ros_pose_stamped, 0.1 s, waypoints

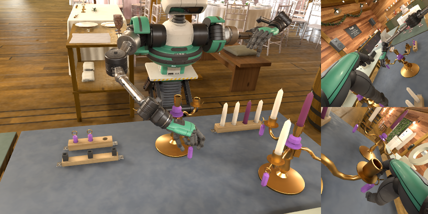R 674 -110 129, 12 28 -95, 27 91 30, 44, tips 15 17 125, 24 77 125, 7 76 125, -10 40 66, -21 39 58. L 382 262 393, 25 -44 -87, -43 75 -50, 96, tips 15 12 123, 21 -106 124, 4 -106 125, -13 -107 122, -28 -104 102. Base. Camera 1386 -409 716, -85 21 -49, 22 97 4
right_pose: {position: {x: 0.6740, y: -0.1097, z: 0.1294}, orientation: {x: 0.145, y: 0.978, z: 0.148, w: 0.040}}
right_gripper: {position: 0.0441}
right_thumb: {thumb_x: 0.0147, thumb_y: 0.0173, thumb_z: 0.1246}
right_index: {index_x: 0.0240, index_y: 0.0767, index_z: 0.1255}
right_middle: {middle_x: 0.0065, middle_y: 0.0762, middle_z: 0.1250}
right_ring: {ring_x: -0.0096, ring_y: 0.0399, ring_z: 0.0656}
right_little: {little_x: -0.0215, little_y: 0.0391, little_z: 0.0581}
left_pose: {position: {x: 0.3820, y: 0.2625, z: 0.3926}, orientation: {x: -0.250, y: 0.933, z: -0.251, w: 0.065}}
left_gripper: {position: 0.0960}
left_thumb: {thumb_x: 0.0151, thumb_y: 0.0120, thumb_z: 0.1231}
left_index: {index_x: 0.0211, index_y: -0.1057, index_z: 0.1242}
left_middle: {middle_x: 0.0040, middle_y: -0.1062, middle_z: 0.1253}
left_ring: {ring_x: -0.0125, ring_y: -0.1069, ring_z: 0.1215}
left_little: {little_x: -0.0281, little_y: -0.1044, little_z: 0.1022}
base: {forward: 0.0000, left: 0.0000, turn_left: 0.000}

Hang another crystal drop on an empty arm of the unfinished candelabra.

right_pose: {position: {x: 0.6967, y: -0.1110, z: 0.1603}, orientation: {x: 0.145, y: 0.977, z: 0.148, w: 0.040}}
right_thumb: {thumb_x: 0.0148, thumb_y: 0.0167, thumb_z: 0.1238}
right_index: {index_x: 0.0241, index_y: 0.0770, index_z: 0.1248}
right_middle: {middle_x: 0.0065, middle_y: 0.0758, middle_z: 0.1250}
right_ring: {ring_x: -0.0098, ring_y: 0.0407, ring_z: 0.0653}
right_little: {little_x: -0.0215, little_y: 0.0390, little_z: 0.0594}
left_pose: {position: {x: 0.3818, y: 0.2630, z: 0.3923}, orientation: {x: -0.254, y: 0.932, z: -0.250, w: 0.064}}
